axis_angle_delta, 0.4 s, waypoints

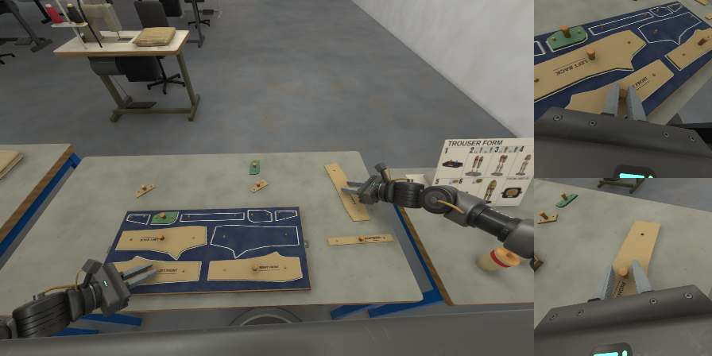R 579 -335 26, 61 55 -58, 67 -74 0, 31. L 301 323 41, 56 -57 -60, -72 -69 -1, 14. Base. Camera 126 -4 661, 63 -3 -78, -5 -100 0

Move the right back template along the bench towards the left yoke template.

right position: 0.0 0.0 0.0; gripper: 0.0
left position: 0.0 0.0 -0.1; rotation: 0.30 0.93 0.22 0.1; gripper: 0.0
base: 0.0 0.0 0.0
